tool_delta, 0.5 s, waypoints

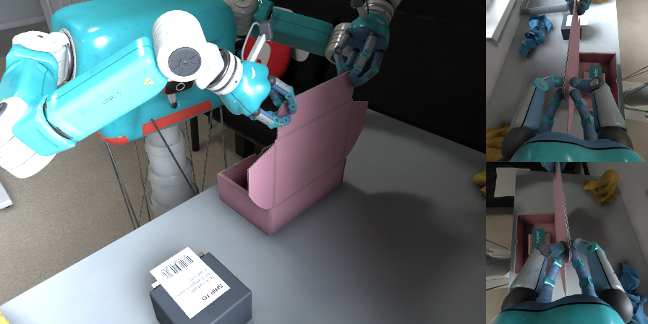R 60 299 549, 67 65 35, 6 42 -91, 6, tips 0 -9 124, 11 0 124, 0 11 124, -10 0 124. L 198 294 675, -43 64 -64, -89 -42 17, 14, tips 0 15 123, 14 0 124, 0 -13 124, -15 0 124. Camera 575, -1 59 81, 100 2 0

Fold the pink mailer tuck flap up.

R486490500488516468494t500513492i480500488m500482489r518500489 L486511499512515532486t500491500i497500499m500505500r504500499
